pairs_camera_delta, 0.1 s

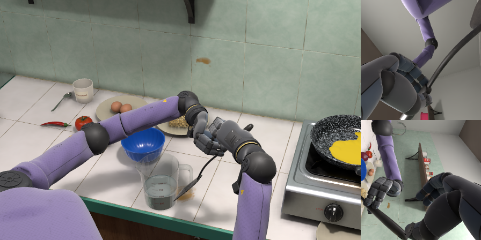R 128 37 1327, 27 -10 96, -77 -62 15, 46, tips 17 10 106, 26 71 107, 7 71 107. L 112 75 1449, 82 49 -30, 46 -26 85, 11, tips 17 -26 105, 26 -53 106, 7 -53 106. Camera 1181, -3 -82 -57

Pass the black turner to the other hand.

R: position x=+2 y=-1 z=+8 rotation rx=-0.1 ry=-0.4 rz=+0.8 grip=+1 thumb thumb_x=+0 thumb_y=+0 thumb_z=+0 index index_x=+0 index_y=+0 index_z=+0 middle middle_x=+0 middle_y=+0 middle_z=+0 | L: position x=-2 y=-4 z=-7 rotation rx=+0.6 ry=+1.8 rz=-0.2 grip=-11 thumb thumb_x=+2 thumb_y=-33 thumb_z=-17 index index_x=+0 index_y=+24 index_z=-14 middle middle_x=+0 middle_y=+13 middle_z=-7
